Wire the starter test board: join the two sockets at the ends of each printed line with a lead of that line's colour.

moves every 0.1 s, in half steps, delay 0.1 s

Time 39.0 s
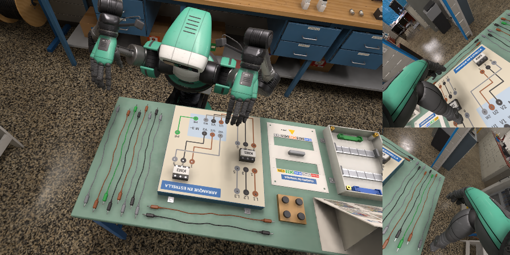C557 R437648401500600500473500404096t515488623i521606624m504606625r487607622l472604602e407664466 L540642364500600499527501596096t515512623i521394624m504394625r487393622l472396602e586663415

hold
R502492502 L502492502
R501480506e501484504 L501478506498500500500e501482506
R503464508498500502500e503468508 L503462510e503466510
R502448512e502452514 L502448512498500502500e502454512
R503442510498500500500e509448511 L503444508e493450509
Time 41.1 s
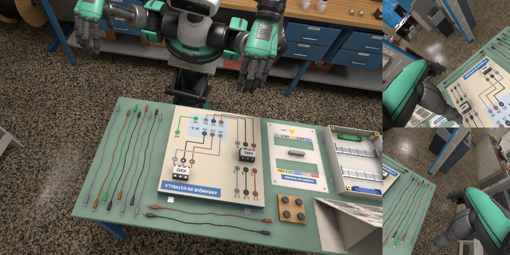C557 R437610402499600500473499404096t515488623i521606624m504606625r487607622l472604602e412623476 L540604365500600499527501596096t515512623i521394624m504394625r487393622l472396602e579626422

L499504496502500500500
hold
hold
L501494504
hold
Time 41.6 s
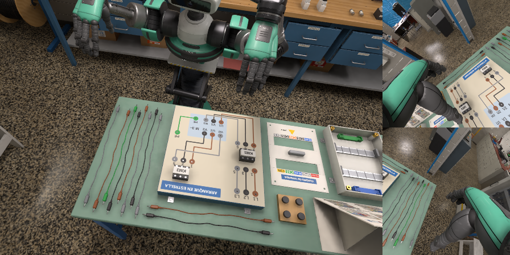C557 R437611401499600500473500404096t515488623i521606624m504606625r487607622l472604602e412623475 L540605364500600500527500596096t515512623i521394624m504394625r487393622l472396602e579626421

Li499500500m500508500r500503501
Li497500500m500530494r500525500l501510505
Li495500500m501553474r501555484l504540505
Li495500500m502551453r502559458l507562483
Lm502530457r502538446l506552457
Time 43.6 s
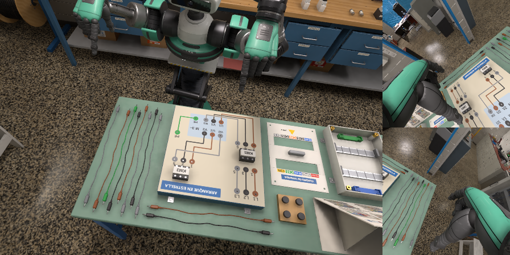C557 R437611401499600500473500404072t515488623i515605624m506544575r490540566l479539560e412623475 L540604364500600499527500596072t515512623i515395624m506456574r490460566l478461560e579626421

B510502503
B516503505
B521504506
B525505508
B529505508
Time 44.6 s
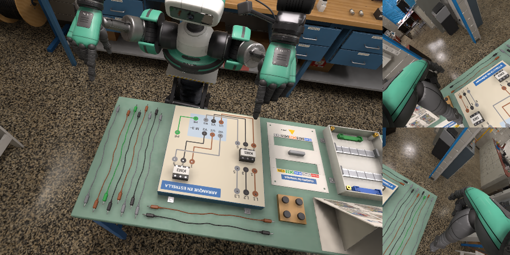C557 R441611369499600500479500402072t515488623i515605624m506544575r490540566l478539560e412623442 L546604339500600499522501598072t515512623i515395624m506456574r490460566l478461560e582626398

B540508512
B540508512
B539507511
B537506510
B534506510
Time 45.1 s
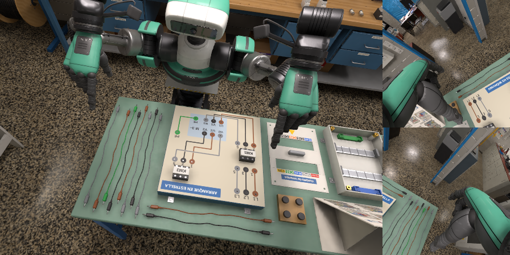C557 R446611346499600500482500402072t515488623i515605624m506544575r490540566l478539560e414623418 L552605319500600500518500598072t515512623i515395624m506456574r490460566l478461560e585626380

B531506509
B527505508
B523504507
B518503506
B513502504
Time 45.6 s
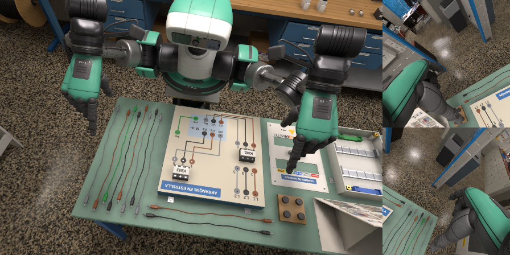C557 R449611330499600500485500401072t515488623i515605624m506544575r490540566l478539560e415623402 L556605307500600500515500599072t515512623i515395624m506456574r490460566l478461560e588626369

B508502502
hold
hold
hold
hold
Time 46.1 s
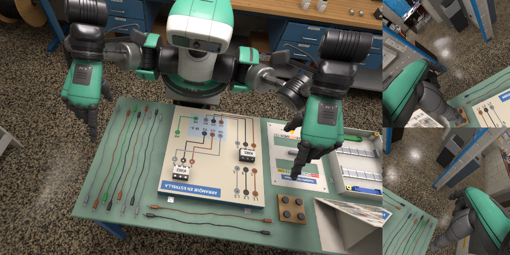C557 R450611329499600500486500401072t515488623i515605624m506544575r490540566l478539560e416623399 L557604305500600499515500599072t515512623i515395624m506456574r490460566l478461560e588626367

hold
hold
hold
hold
hold
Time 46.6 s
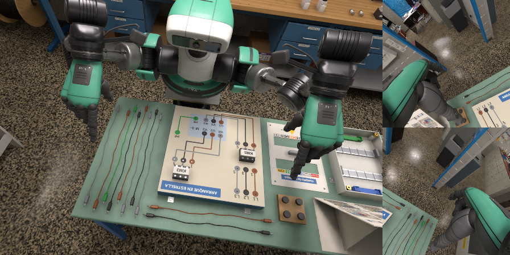C557 R450611328499600500486500401072t515488623i515605624m506544575r490540566l478539560e416623399 L557604305500600500515500599072t515512623i515395624m506456574r490460566l478461560e588626367

hold
hold
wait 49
R496522497500508500500t500503501i500492502e487506508 L466508471490502503500t500497501i500508502e498504498
R493548493498518498500t500508502i500486502e472514514 L429518442479504507500t500492502i500514502e487514488
R485578488497532496500t500511501i500484501e464528515 L403526426474508511500t500489501i500516501e479526479
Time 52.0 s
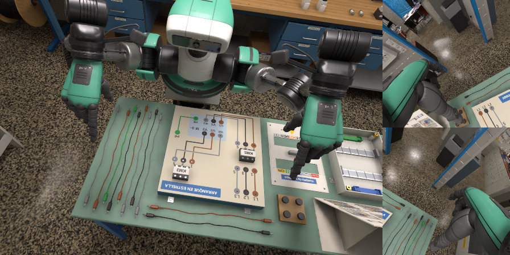C557 R450613328499600499482499402068t515489623i515601625m506544575r490540566l478539560e413624401 L553605302499600495515505599068t515511623i515399625m506456574r490460566l478461560e587627366

R482596485497544494500t500512501i500488500 L393526427472508514500t500488501i500512500
R482604485495554493500t500510500i500490500 L388524431469510518500t500490500i500510500
R483598488491558493500t500510500i500488500 L387522439467510522500t500490500i500512500
R485594490487558494500t500510500i500488500 L384520448467512524500t500490500i500512500
R487590490485558494500t500510500i500488500e485522504 L379518458466514528500t500490500i500512500
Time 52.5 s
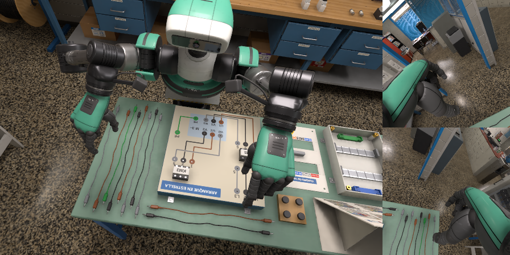C557 R445637324504600492443496418040t515506625i515579626m506544575r490540566l478539560e405634403 L524611284483594471520532593040t515494625i515421626m506456574r490460566l478461560e579636360

R487588490481556493500t500509500i500488500e489512507 L373514471467518532500t500491500i500512500
R487586492477556493500t500509500i500494500e492514503 L371510483467520536500t500491500i500506500
R489586492473554494500t500509500i500494500 L373502501468522540500t500491500i500506500
R489586492471552494500t500510500i500496500 L373498517470526544500t500490500e478560487
R489586492467550492500t500502499i500497499 L380492536472530547500t500498499i500503499e481562489
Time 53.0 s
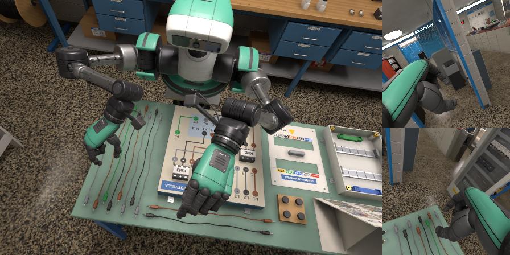C557 R442660321500596471411487456020t515520625i515567626m506544575r490540566l478539560e403640403 L491613279452574453520561576020t515480625i515433626m506456574r490460566l478461560e572649356

R489590492465548491500t501514497i502485496m500500498r500500499l500500498 L388488554474532547500t501486497i502515496m500500499r500500498l501500498e477562491
R489596492463546489500t500503500i500499500m500500499r500501500l500500499e498538488 L402486572478536545500t500497500i500501500m500500501r500500499l501500500
R489598492459542487500t499503501r500500501e504530486 L410482585480540544500t499497501m500500501
R487602492460538485500t500503500i499500500r500500501e499536490 L426482597484542542500t500497500i499500500m500501500
R487600492464532483500t500501500i499503500m500500501 L435484608487544539500t499499500i499497500m500500499r500500501
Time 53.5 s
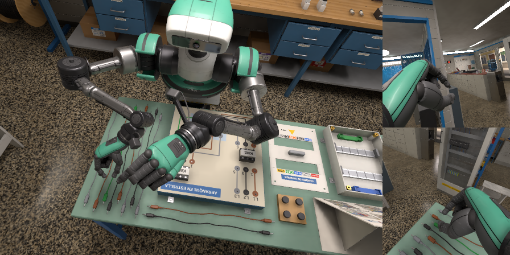C557 R439684318492582443401489498010t515528625i516562625m506544574r490540566l478539559e402649400 L464608296416539463513581557010t515472625i516438625m506456575r490460565l479461560e567665355

R489588494474524484500 L448488616490546533500
R493570495481516489500 L458492621490548529500t500501500
R494552497489508494500 L467498625493548523500t500501500e516512502
R496538497 L475504626496550518500e533486498
R498520500 L481516625499550510500e551458497
